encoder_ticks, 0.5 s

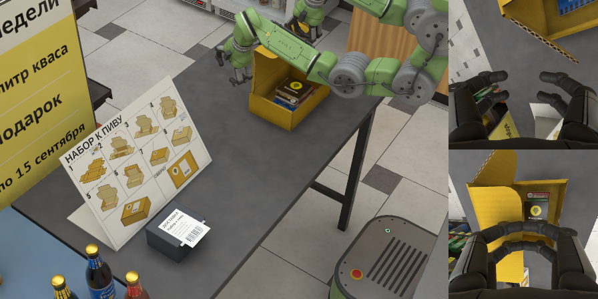R joints -23 1 69 44 129 128 -24, 562 -12 227, 21 0 -98, -98 0 -21, 0, tips 18 -5 129, 18 5 129, -18 5 129, -18 -5 130. L joints 7 9 52 46 45 -105 8, 665 216 191, 37 -17 -91, -86 29 -41, 46, tips 18 31 131, 18 -31 131, -18 -31 131, -18 31 131. Torso joints 793. Base. Camera -211 1406 1298, 43 -57 -70, -80 -61 0
1782,2054,2830,2551,3519,3505,1779,0,18,-5,129,18,5,129,-18,5,129,-18,-5,130,2129,2153,2638,2576,2564,858,2139,46,18,31,131,18,-31,131,-18,-31,131,-18,31,131,793,0,0,2048

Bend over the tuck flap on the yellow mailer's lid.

1789,2083,2760,2551,3560,3439,1816,0,18,7,121,18,-14,115,-18,-14,115,-18,15,116,2129,2156,2635,2575,2564,858,2139,46,18,31,131,18,-31,130,-18,-30,131,-18,31,130,793,0,0,2048
